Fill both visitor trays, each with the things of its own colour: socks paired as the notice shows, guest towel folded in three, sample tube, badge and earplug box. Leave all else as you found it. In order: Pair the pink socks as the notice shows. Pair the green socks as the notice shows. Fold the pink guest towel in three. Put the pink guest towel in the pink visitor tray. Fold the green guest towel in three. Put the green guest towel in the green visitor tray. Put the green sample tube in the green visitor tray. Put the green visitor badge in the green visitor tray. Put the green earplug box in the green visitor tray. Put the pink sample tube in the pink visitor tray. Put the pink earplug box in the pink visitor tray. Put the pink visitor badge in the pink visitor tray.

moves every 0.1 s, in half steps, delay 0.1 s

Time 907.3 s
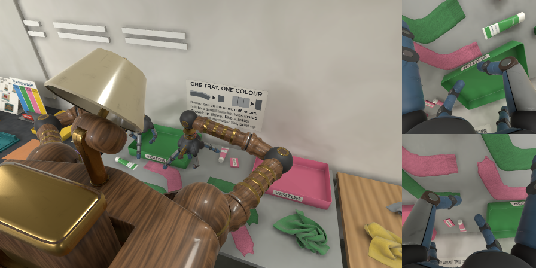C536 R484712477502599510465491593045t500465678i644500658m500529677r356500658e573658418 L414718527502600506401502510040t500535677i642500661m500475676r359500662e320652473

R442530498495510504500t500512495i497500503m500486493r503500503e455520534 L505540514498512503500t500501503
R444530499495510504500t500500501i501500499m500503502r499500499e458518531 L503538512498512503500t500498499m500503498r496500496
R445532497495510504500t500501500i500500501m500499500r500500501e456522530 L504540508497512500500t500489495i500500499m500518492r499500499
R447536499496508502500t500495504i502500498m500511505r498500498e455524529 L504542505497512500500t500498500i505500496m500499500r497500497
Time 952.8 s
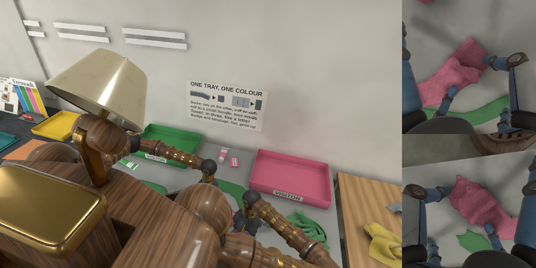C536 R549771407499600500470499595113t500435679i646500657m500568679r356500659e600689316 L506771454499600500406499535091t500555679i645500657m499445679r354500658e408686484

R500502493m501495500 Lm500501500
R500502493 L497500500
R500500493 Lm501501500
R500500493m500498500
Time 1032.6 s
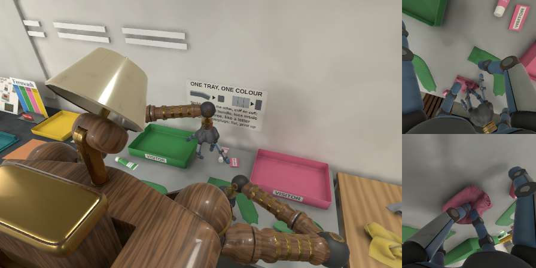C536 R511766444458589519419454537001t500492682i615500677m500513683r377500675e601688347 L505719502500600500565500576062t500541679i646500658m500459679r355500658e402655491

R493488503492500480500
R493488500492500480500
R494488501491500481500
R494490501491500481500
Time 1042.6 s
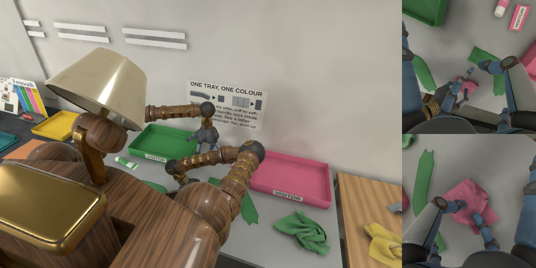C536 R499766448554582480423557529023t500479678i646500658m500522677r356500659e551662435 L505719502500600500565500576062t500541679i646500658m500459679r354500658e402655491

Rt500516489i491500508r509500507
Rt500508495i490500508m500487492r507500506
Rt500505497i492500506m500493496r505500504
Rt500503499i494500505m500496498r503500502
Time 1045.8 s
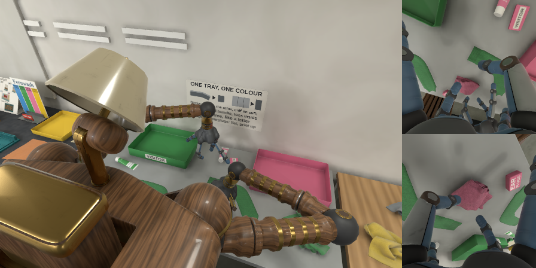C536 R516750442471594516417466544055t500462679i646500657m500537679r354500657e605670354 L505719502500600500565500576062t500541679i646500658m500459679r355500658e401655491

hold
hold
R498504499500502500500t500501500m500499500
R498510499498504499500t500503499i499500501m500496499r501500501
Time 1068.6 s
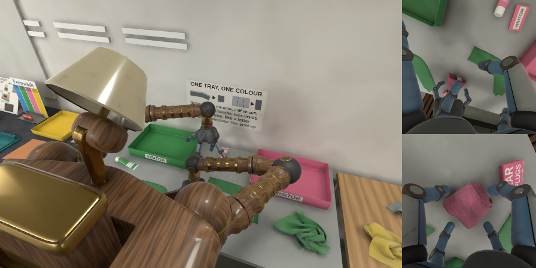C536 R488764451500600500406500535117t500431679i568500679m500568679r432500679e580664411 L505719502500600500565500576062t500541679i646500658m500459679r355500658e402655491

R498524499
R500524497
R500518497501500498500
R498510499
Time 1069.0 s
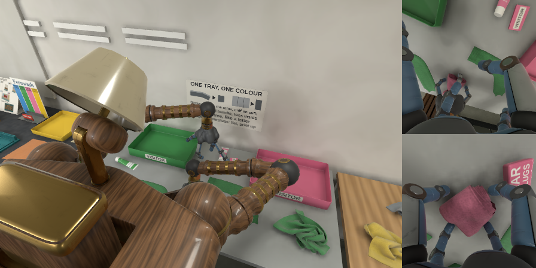C536 R488770451500600500406500535117t500431679i568500679m500568679r432500679e579667411 L505719502500600500565500576062t500541679i646500658m500459679r355500658e402655491

hold
hold
hold
Rt500506500i494500500m500494500r506500500
Rt500511500i489500500m500489500r511500500
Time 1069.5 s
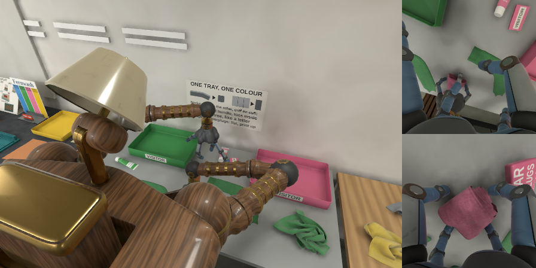C536 R488771451500600500407500536117t500431679i568500679m500568679r432500679e578668412 L505719502500600500565500576062t500541679i646500658m500459679r355500658e402655491

Rt500512500i488500500m500488500r512500500
Rt500512500i488500500m500488500r512500500
Rt500512500i488500500m500488500r512500500
Rt500512500i488500500m500488500r512500500
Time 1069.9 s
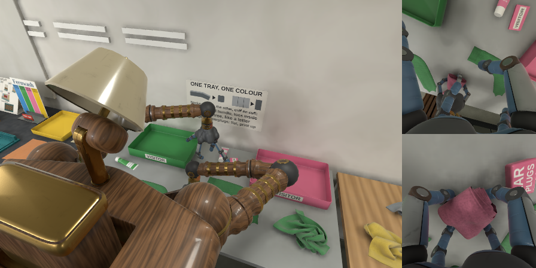C536 R488771451500600500407500536090t500446679i555500679m500555679r445500679e578668412 L505719502500600500565500576062t500541679i646500658m500459679r355500658e402655491

Rt500512500i488500500m500488500r512500500
Rt500512500i487500500m500487500r512500500
Rt500501499i498500499m500498499r502500499
Rt500512496i482500494m500482494r517500494
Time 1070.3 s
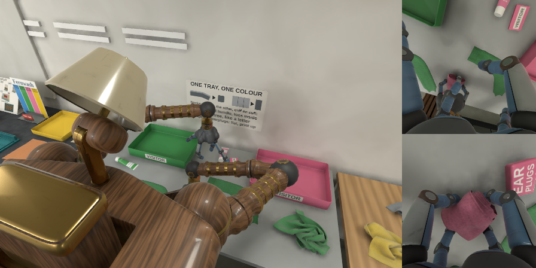C536 R488771451500600500407500536061t500460679i542500679m500541679r458500679e578668412 L505719502500600500565500576062t500541679i646500658m500459679r355500658e402655491

Rt500523490i468500485m500468485r532500485
Rt500531486i459500478m500459478r541500478
Ri470500483m500470483r530500483
Rt500510496i485500493m500486494r514500494
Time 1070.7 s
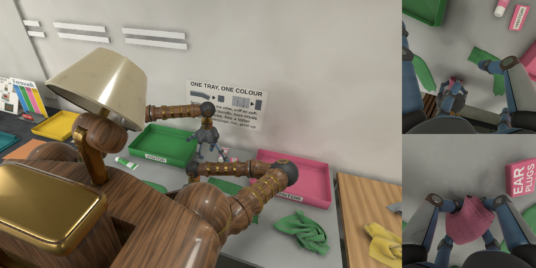C536 R488771451500600500407500536017t500479671i518500669m500517668r483500668e578668412 L505719502500600500565500576062t500541679i646500658m500459679r355500658e402655491

Rt500504500i493500499m500494500r505500500
Rt500499502i500500502m500501503r499500503
Rt500498502i502500503m500503503r496500503
Rt500498502i504500503m500504503r495500503
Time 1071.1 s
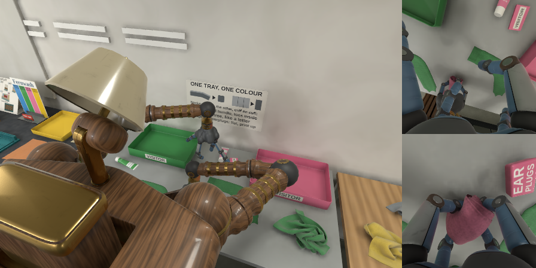C536 R488771451500600500407500535022t500477674i520500673m500519673r481500672e578668412 L505719502500600500565500576062t500541679i646500658m500459679r355500658e402655491

Rt500498502i505500503m500505503r495500503
Rt500498502i505500503m500505503r495500504
Rt500498501i504500502m500505502r496500503
Rt500499501i503500502r496500502
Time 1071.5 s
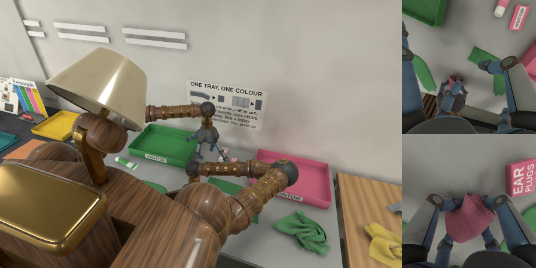C536 R488771451500600500407500536032t500473677i526500676m500525676r475500676e578668412 L505719502500600500565500576062t500541679i646500658m500459679r355500658e402655491

Rt500499501m500502501
Ri503500501m500502501
Rr498500501
Ri503500501
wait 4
Rt500499500
hold
hold
Rm500501500
hold
hold
hold
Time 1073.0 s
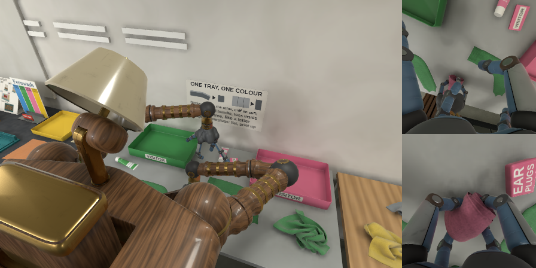C536 R488771451500600500407500536039t500471678i528500677m500529678r471500678e578668412 L505719502500600500565500576062t500541679i646500658m500459679r355500658e402655491

R500486497
R501472496
R502456494r499500500
R503444492e512464494
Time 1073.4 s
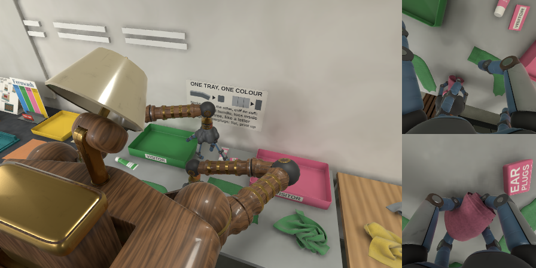C536 R489767451500600500407500536039t500471678i530500678m500530678r471500678e579666411 L505719502500600500565500576062t500541679i646500658m500459679r355500658e402655491

R506436492e513458492
R507432490e511456491
R517436490
R529444487
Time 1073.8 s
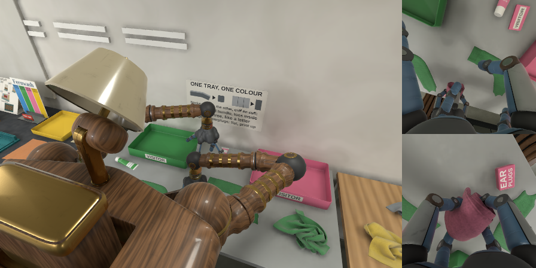C536 R490753449500600501406500535039t500471678i530500678m500530678r470500678e582657409 L505719502500600500565500576062t500541679i646500658m500459679r354500658e402655491

R546458484
R556470484
R562482483e539480442
R564490482e535486441
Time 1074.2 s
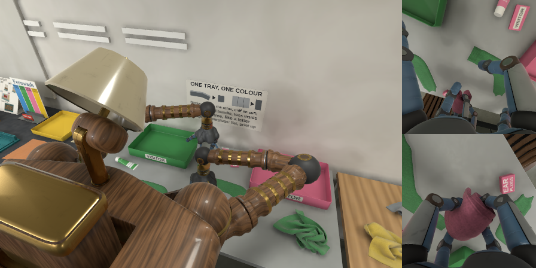C536 R501744446500600500406500535039t500471678i530500678m500530678r470500678e589650399 L505719502500600500565500576062t500541679i646500658m500459679r355500658e402655491

R564494482e533490440
R564494482e531486441
R564492482498500499500
R564494482
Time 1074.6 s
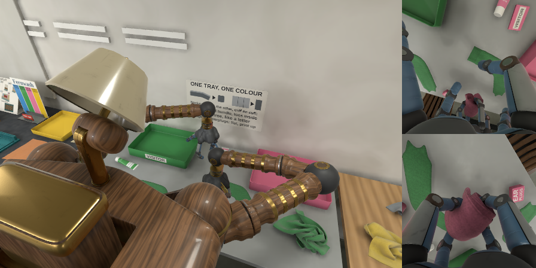C536 R517743442500600500406500535039t500471678i530500678m500530678r470500678e597647385 L505719502500600500565500576062t500541679i646500658m500459679r355500658e402655491

R564494482
R564492482
R563492484500500500500e518484441
R564494487
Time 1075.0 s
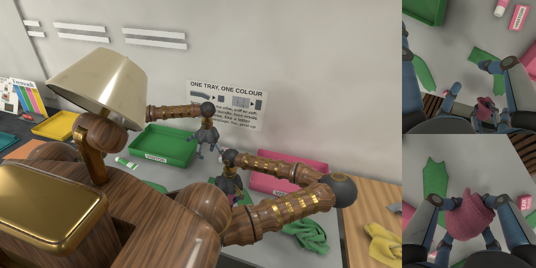C536 R531742438500600500406500535039t500471678i530500678m500530678r470500678e603645370 L505719502500600500565500576062t500541679i646500658m500459679r355500658e402655491

R567494492497500500500
R567494499
R566494508497500500500
R564496517
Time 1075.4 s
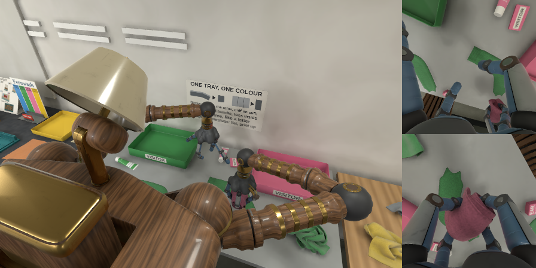C536 R547741437499600498406499535039t500471678i530500678m500530678r470500678e606642358 L505719502500600500565500576062t500541679i646500658m500459679r355500658e401655491

R561496525e501500491
R555498533499502502500e499498504
R552498540
R548498547498500499500
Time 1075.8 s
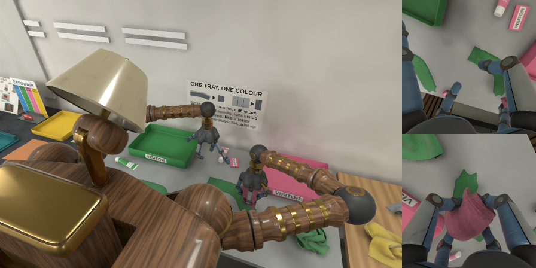C536 R560741444497600497407498536039t500471678i530500678m500530678r470500678e606642355 L505719502500600500565500576062t500541679i646500658m500459679r355500658e401655491

R543500550497500500500
R540500554
R539500555499500502500e491512543
R537500554499500502500e489508546
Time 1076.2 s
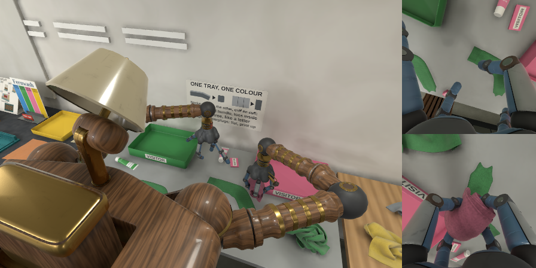C536 R571741455495600495407497536039t500471678i530500678m500530678r470500678e605645361 L505719502500600500565500576062t500541679i646500658m500459679r355500658e401655491

R537500554499500502500
R537500554497500500500
R537500554497500500500
R537500554499500502500e481516558
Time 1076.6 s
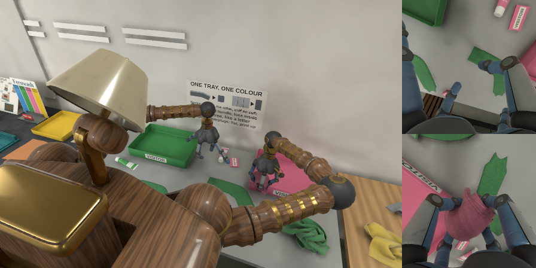C536 R580742468493599492407496536039t500471678i530500678m500530678r470500678e603647371 L505719502500600500565500576062t500541679i646500658m500459679r355500658e401655491

R537500554499500502500e478512558
R537500554
R537502554500500500500
R539500553497500500500
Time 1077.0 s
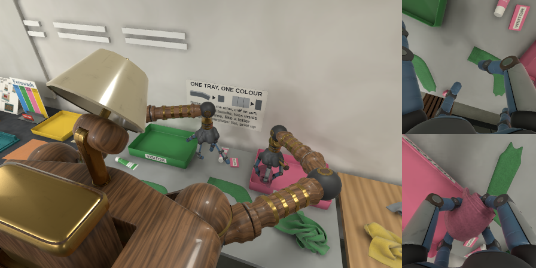C536 R589742480491599491407495536039t500471678i530500678m500530678r470500678e599650382 L505719502500600500565500576062t500541679i646500658m500459679r355500658e401655491

R532500548497500500500e465518566
R525498540500500500500e469510554
R519498528
R513498519501500498500
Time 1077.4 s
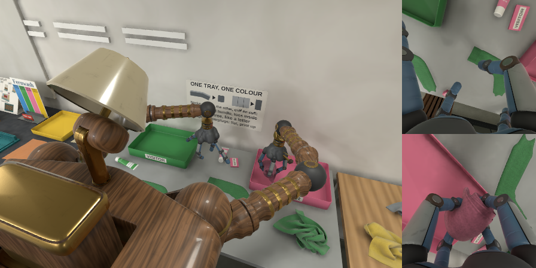C536 R596743490489599489407493536039t500471678i530500678m500530678r470500678e593654394 L505719502500600500565500576062t500541679i646500658m500459679r355500658e401655491

R506498509
hold
hold
R497496498
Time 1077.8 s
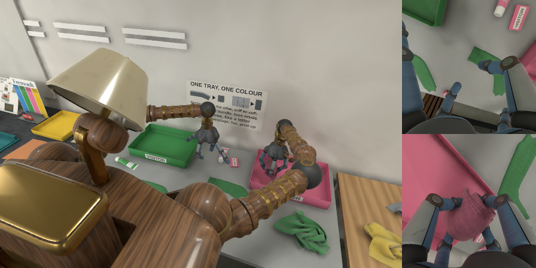C536 R598743492489599489407494536039t500471678i530500678m500530678r470500678e591655397 L505719502500600500565500576062t500541679i646500658m500459679r355500658e401655491

hold
hold
R497496498
R496494499
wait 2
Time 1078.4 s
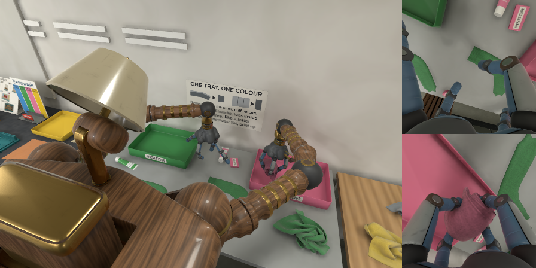C536 R598743492489599489407494536039t500471678i530500678m500530678r470500678e591654397 L505719502500600500565500576062t500541679i646500658m500459679r355500658e401655491

hold
R497498498499500502500
hold
hold
hold
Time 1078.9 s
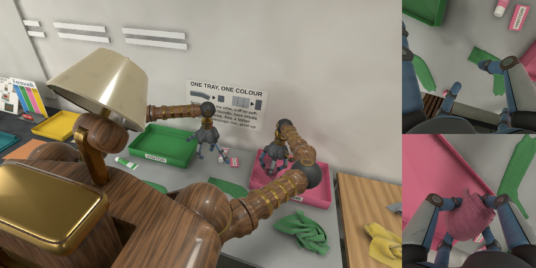C536 R598743492488599489407493536039t500471678i530500678m500530678r470500678e591655397 L505719502500600500565500576062t500541679i646500658m500459679r355500658e401655491

R496502499
R493508503
R492514504
R491518506
R490520507
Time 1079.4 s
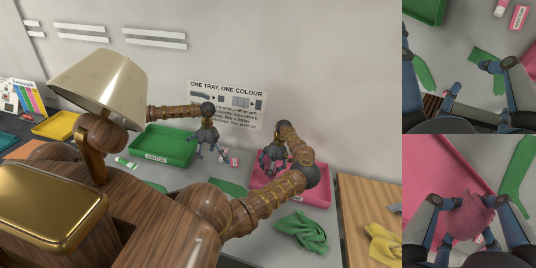C536 R597745493488599489407493536039t500471678i530500678m500530678r470500678e590656398 L505719502500600500565500576062t500541679i646500658m500459679r355500658e401655491

R489520509
R490522507
R490524507e481518526
R490524507e481514523
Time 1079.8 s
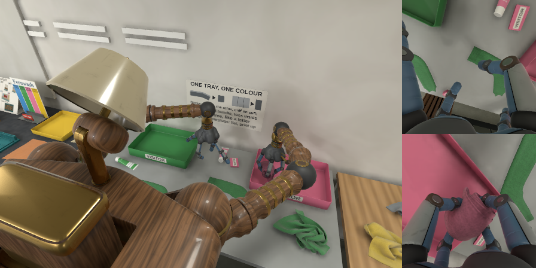C536 R595750495488599488407493536039t500471678i530500678m500530678r470500678e588660401 L505719502500600500565500576062t500541679i646500658m500459679r355500658e401655491

R491522506
R497524500
R501526498
R505524496
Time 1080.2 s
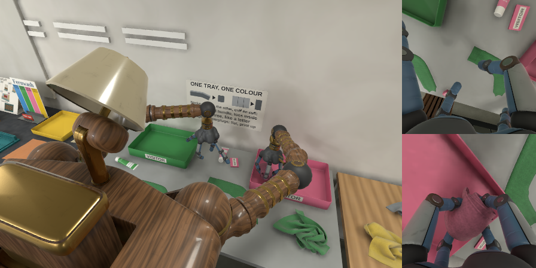C536 R594756497488599488407493536039t500471678i530500678m500530678r470500678e586662403 L505719502500600500565500576062t500541679i646500658m500459679r355500658e401655491

R508522496
R511522495
R512522494
R513520492
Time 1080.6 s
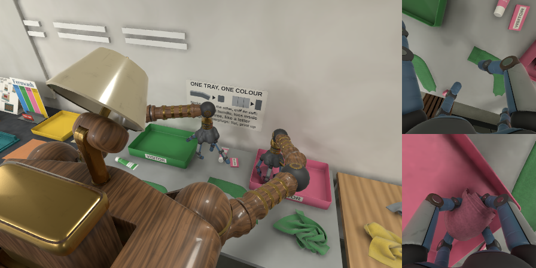C536 R597762496488599488407493536039t500471678i530500678m500530678r470500678e585666404 L505719502500600500565500576062t500541679i646500658m500459679r355500658e401655491

R513518492
R513516492
R510512493
R506508495
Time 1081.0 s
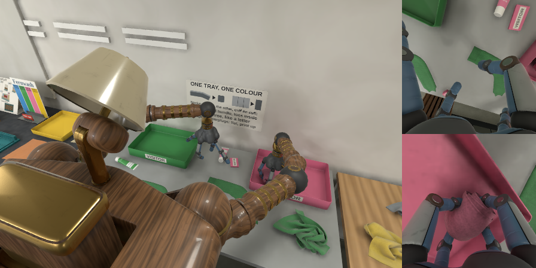C536 R600767495488599489407493536039t500471678i530500678m500530678r470500678e584670404 L505719502500600500565500576062t500541679i646500658m500459679r355500658e401655491

R505504496
hold
hold
R497498498
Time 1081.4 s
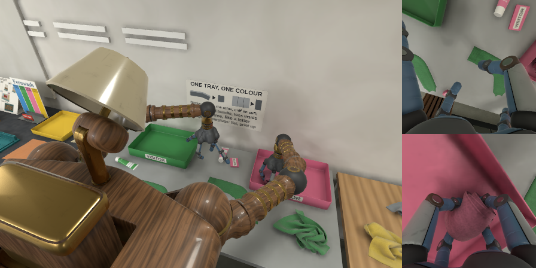C536 R602769494488599489407493536039t500471678i530500678m500530678r470500678e584671404 L505719502500600500565500576062t500541679i646500658m500459679r355500658e401655491

hold
Ri501500501m500500501
Rt500493501i507500501m500507501r493500501
R497496498t500480501i520500501m500520501r481500501
Rt500473500i527500500m500527500r473500501
Rt500478500i523500500m500523500r474500501
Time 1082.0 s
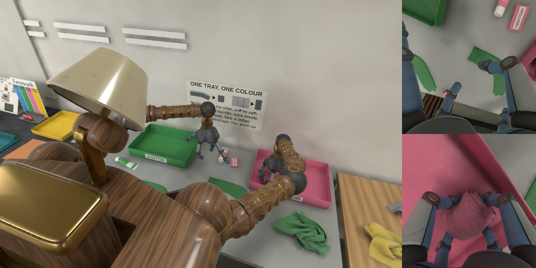C536 R602769494488599489407493536062t500458679i540500679m500540679r462500678e584671404 L505719502500600500565500576062t500541679i646500658m500459679r355500658e401655491

Rr477500501
Rr480500500
Rr482499500
Rr484499501
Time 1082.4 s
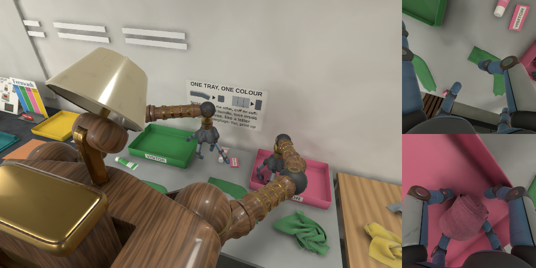C536 R602769494488599489407493536097t500442679i559500679m500558679r444500677e584671404 L505719502500600500565500576062t500541679i646500658m500459679r355500658e401655491

hold
R497498500
hold
Rr490500503
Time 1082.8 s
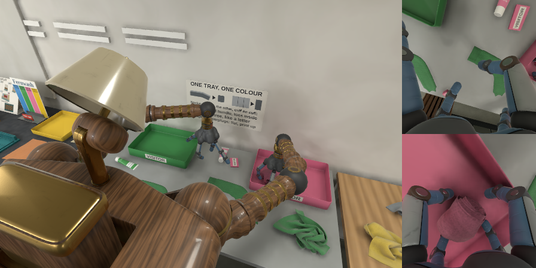C536 R602768494489599489407493536097t500442679i559500679m500559679r438500677e584671404 L505719502500600500565500576062t500541679i646500658m500459679r355500658e401655491

R498498499r492500503
hold
Rr493500502
hold
R496498499r494499502
hold
R498498499r495500501
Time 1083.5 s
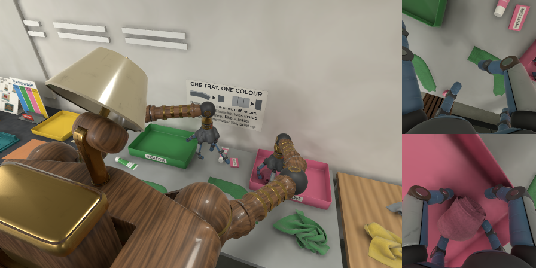C536 R602768494489599489407493536097t500442679i559500679m500559679r438500679e585670404 L505719502500600500565500576062t500541679i646500658m500459679r355500658e401655491

R498498499r495500501
Rr496500501
hold
R497496498r497500500
Re488498513
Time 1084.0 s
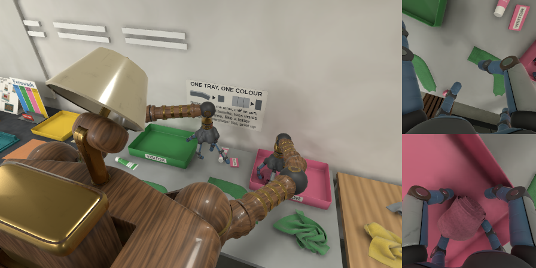C536 R602768494488599489407493536097t500442679i559500679m500559679r439500680e585670404 L505719502500600500565500576062t500541679i646500658m500459679r355500658e401655491

Rr498500500
R497496500r499500500
R496496499r502500500
R497494498r504500499
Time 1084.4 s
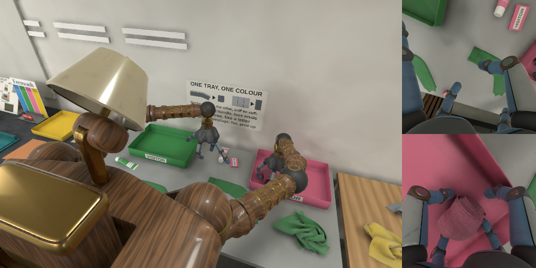C536 R602767495488599489407493536097t500442679i559500679m500559679r437500680e584669404 L505719502500600500565500576062t500541679i646500658m500459679r355500658e401655491

R498496496501500498500r504500499
hold
hold
hold
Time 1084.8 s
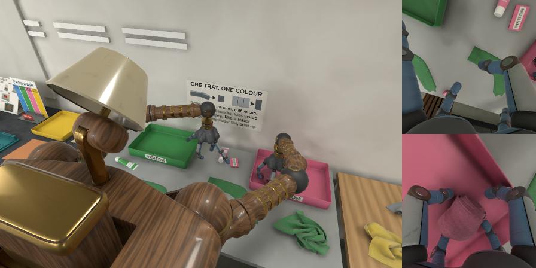C536 R602767494489599489407494536097t500442679i559500679m500559679r440500679e585669404 L505719502500600500565500576062t500541679i646500658m500459679r355500658e401655491

R497490500r501500500
R497480500
R499472502
R500466500
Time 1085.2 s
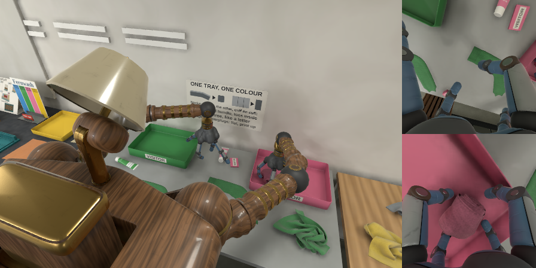C536 R602765495489599489407494536097t500442679i559500679m500559679r441500679e585668404 L505719502500600500565500576062t500541679i646500658m500459679r355500658e401655491

R499462502
R499458502504500498500
R498458499505500496500
R498458496504500495500e506474492
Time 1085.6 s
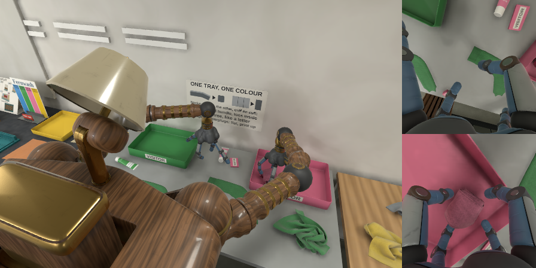C536 R603757496490599491407494536097t500442679i559500679m500559679r441500679e587664402 L505719502500600500565500576062t500541679i646500658m500459679r355500658e401655491

R495458494504500495500e507474493
R493460493505500496500e510478490
R493460493506500495500e511476481
R493460493507500493500
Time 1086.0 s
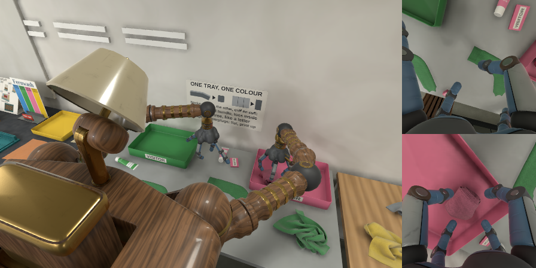C536 R602748495494600494407496535097t500442679i559500679m500559679r441500679e591657397 L505719502500600500565500576062t500541679i646500658m500459679r355500658e401655491

R493464493506500495500
R493470493505500496500
R495476496504500495500
R497482498502500497500
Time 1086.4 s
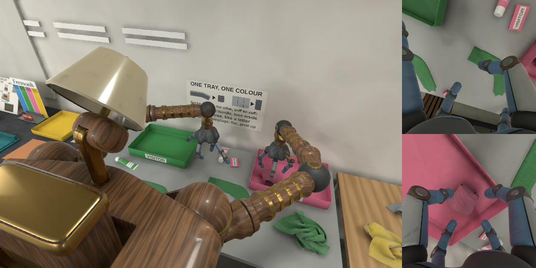C536 R602741494499600499406499535097t500442679i559500679m500559679r441500679e594652391 L505719502500600500565500576062t500541679i646500658m500459679r355500658e401655491

R497490498
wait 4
Rt500499500
Rt500492502i512500502m500508502r488500502
Rt500480503i537500502m500524504r463500502
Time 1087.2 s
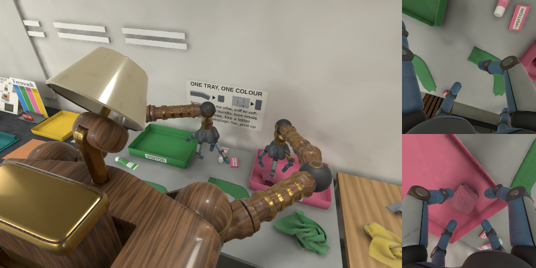C536 R601740494500600500406500535097t500441679i559500679m500559679r441500679e595650390 L505719502500600500565500576062t500541679i646500658m500459679r355500658e401655491

Rt500458502i563500493m500540502r438500493
Rt500457498i572500479m500543498r429500479
Rt500472497i545500483r455500483
Rt500486496i523500487r476500487
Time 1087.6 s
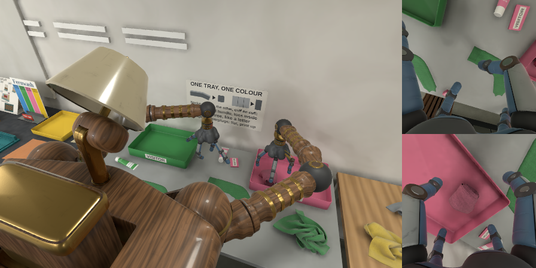C536 R601740494500600500406500535172t500403682i617500676m500595682r384500676e595650390 L505719502500600500565500576062t500541679i646500658m500459679r355500658e401655491

Ri512500491r490500493
Rt500496499r491500493
Rt500500499
R497496498t500507500i502500498m500498499 Lt500498500m500503500
